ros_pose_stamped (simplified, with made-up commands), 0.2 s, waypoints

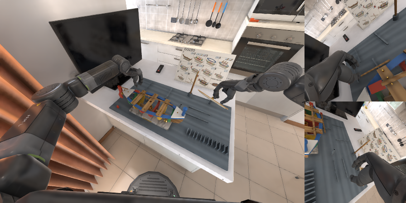R 451 -323 1114, 0 0 -100, 95 31 0, 24, tips 15 28 124, 23 66 125, 7 66 126, -10 40 66, -21 39 59. L 648 131 1040, 0 1 -100, -90 44 1, 18, tips 15 -30 125, 24 -63 126, 6 -63 126, -10 -40 66, -21 -39 60. Base. Head 3 47. Camera 72 2 1486, 68 3 -73, 5 -100 0
right_pose: {position: {x: 0.4510, y: -0.3229, z: 1.1144}, orientation: {x: -0.587, y: -0.809, z: 0.000, w: 0.002}}
right_gripper: {position: 0.0238}
right_thumb: {thumb_x: 0.0145, thumb_y: 0.0275, thumb_z: 0.1244}
right_index: {index_x: 0.0234, index_y: 0.0663, index_z: 0.1252}
right_middle: {middle_x: 0.0065, middle_y: 0.0664, middle_z: 0.1255}
right_ring: {ring_x: -0.0099, ring_y: 0.0404, ring_z: 0.0656}
right_little: {little_x: -0.0215, little_y: 0.0392, little_z: 0.0594}
left_pose: {position: {x: 0.6479, y: 0.1310, z: 1.0405}, orientation: {x: -0.528, y: 0.849, z: 0.003, w: 0.000}}
left_gripper: {position: 0.0183}
left_thumb: {thumb_x: 0.0148, thumb_y: -0.0297, thumb_z: 0.1249}
left_index: {index_x: 0.0242, index_y: -0.0629, index_z: 0.1258}
left_middle: {middle_x: 0.0064, middle_y: -0.0631, middle_z: 0.1258}
left_ring: {ring_x: -0.0097, ring_y: -0.0400, ring_z: 0.0658}
left_little: {little_x: -0.0210, little_y: -0.0389, little_z: 0.0595}
base: {forward: 0.0000, left: 0.0000, turn_left: 0.000}
head: {pan: 0.050, tilt: 0.819}

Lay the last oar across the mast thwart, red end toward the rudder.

right_pose: {position: {x: 0.4511, y: -0.3228, z: 1.1147}, orientation: {x: -0.587, y: -0.809, z: 0.000, w: 0.002}}
right_index: {index_x: 0.0236, index_y: 0.0667, index_z: 0.1258}
right_middle: {middle_x: 0.0064, middle_y: 0.0660, middle_z: 0.1257}
right_ring: {ring_x: -0.0099, ring_y: 0.0403, ring_z: 0.0655}
right_little: {little_x: -0.0210, little_y: 0.0393, little_z: 0.0589}
left_pose: {position: {x: 0.6829, y: 0.1658, z: 0.9526}, orientation: {x: -0.525, y: 0.851, z: 0.001, w: -0.001}}
left_gripper: {position: 0.0188}
left_thumb: {thumb_x: 0.0148, thumb_y: -0.0299, thumb_z: 0.1249}
left_index: {index_x: 0.0242, index_y: -0.0636, index_z: 0.1258}
left_middle: {middle_x: 0.0064, middle_y: -0.0632, middle_z: 0.1258}
left_ring: {ring_x: -0.0097, ring_y: -0.0399, ring_z: 0.0657}
left_little: {little_x: -0.0215, little_y: -0.0389, little_z: 0.0589}
base: {forward: 0.0002, left: -0.0001, turn_left: 0.000}
head: {pan: 0.048, tilt: 0.818}
